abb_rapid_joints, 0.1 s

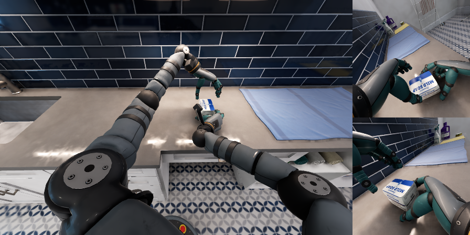R joints 83 -20 -114 65 -164 67 -11, 532 248 934, 50 67 -54, 84 -52 14, 90, tips 15 -6 125, 23 99 126, 6 99 125, -10 40 66, -21 39 60. L joints 74 40 -29 48 84 -91 -42, 562 283 1020, -4 -21 -98, -70 70 -13, 84, tips 15 3 124, 21 -96 126, 4 -96 125, -12 -97 122, -28 -97 106. Torso joints 708. Camera 114 60 1351, 50 49 -71, 70 -72 0
T_ROB_R: MoveAbsJ [82.8,-20.2,-113.9,65.4,-164.1,66.9,-11.4], vmax, fine, tool0;
T_ROB_R: g_MoveTo 89.7;
T_ROB_R: Set_thumb [15.1,-5.7,124.7];
T_ROB_R: Set_index [23.4,99.1,125.7];
T_ROB_R: Set_middle [6.0,98.9,125.3];
T_ROB_R: Set_ring [-10.1,40.4,66.2];
T_ROB_R: Set_little [-21.3,39.2,59.7];
T_ROB_L: MoveAbsJ [73.9,40.1,-29.4,47.9,84.0,-91.5,-42.3], vmax, fine, tool0;
T_ROB_L: g_MoveTo 83.7;
T_ROB_L: Set_thumb [15.2,2.6,124.4];
T_ROB_L: Set_index [21.0,-95.7,125.6];
T_ROB_L: Set_middle [4.0,-96.3,125.3];
T_ROB_L: Set_ring [-12.4,-97.0,121.5];
T_ROB_L: Set_little [-28.2,-97.3,106.0];
Set_torso [707.9];

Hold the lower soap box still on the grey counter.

T_ROB_R: MoveAbsJ [82.9,-20.1,-113.9,65.8,-164.1,67.2,-11.2], vmax, fine, tool0;
T_ROB_R: g_MoveTo 89.3;
T_ROB_R: Set_thumb [15.2,-5.6,124.8];
T_ROB_R: Set_index [23.4,98.6,125.6];
T_ROB_R: Set_middle [6.0,98.2,125.3];
T_ROB_R: Set_little [-21.1,39.1,59.1];
T_ROB_L: Set_thumb [15.3,2.7,124.3];
T_ROB_L: Set_middle [4.0,-95.7,125.3];
T_ROB_L: Set_ring [-12.5,-97.1,121.6];
T_ROB_L: Set_little [-28.2,-97.6,106.4];
